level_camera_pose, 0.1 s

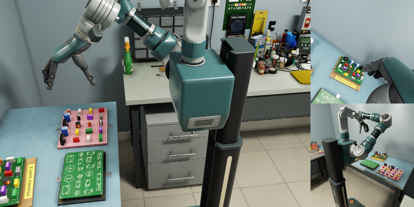R -233 434 735, 0 100 0, -99 0 -14, 96, tips 15 -12 123, 21 106 124, 4 106 125, -13 107 122, -28 104 102. Base. Camera 885, 0 56 83, 100 0 0
R442609434500600500401500486096t500500500i500500500m500500500r500500500l500500500 B500500500

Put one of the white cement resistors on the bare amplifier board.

Ri498500500m500478497r500487500l500494503
